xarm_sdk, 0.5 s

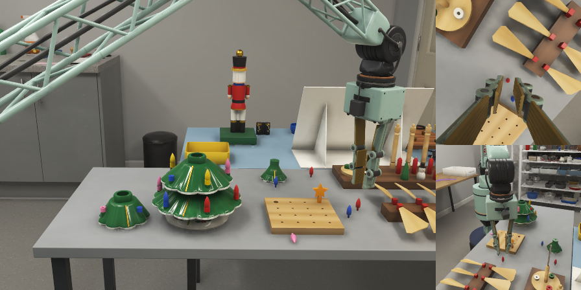R 952 -366 93, -1 0 -100, -45 -89 0, 25. Base. Camera -134 -677 513, 78 55 -30, 58 -81 1
arm.set_servo_cartesian([951.6, -365.6, 93.4, 180.0, 0.4, -26.8])
arm.set_gripper_position(120)
base.move(0.0, 0.0, 0.0)

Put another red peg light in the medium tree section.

arm.set_servo_cartesian([951.3, -365.6, 80.5, 179.9, -0.1, -26.8])
